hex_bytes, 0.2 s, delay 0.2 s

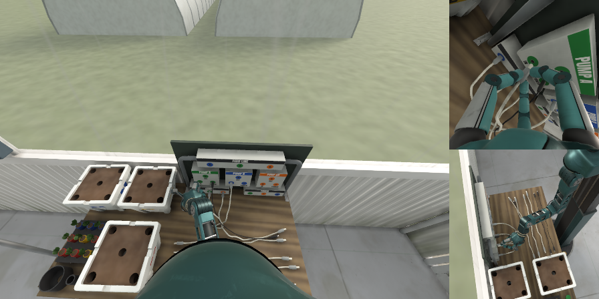R -138 736 386, 3 62 79, 88 -39 27, 16, tips 0 -10 153, 18 10 152, -15 9 153. Base. Camera 1694, 0 74 67, 100 0 0

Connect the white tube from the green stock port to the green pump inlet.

806806803800800800FE0800800800800800800800800800800800800
